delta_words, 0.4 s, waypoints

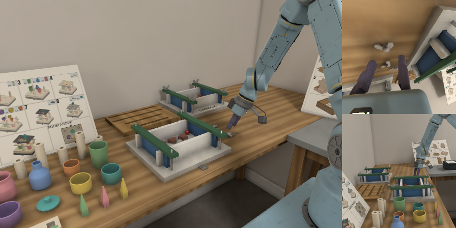R 221 394 823, -39 92 2, -52 -21 -83, 48. Camera 1251, 0 39 92, 100 1 0

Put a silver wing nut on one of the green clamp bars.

R right 3 down 33 near 2 tipaway 0
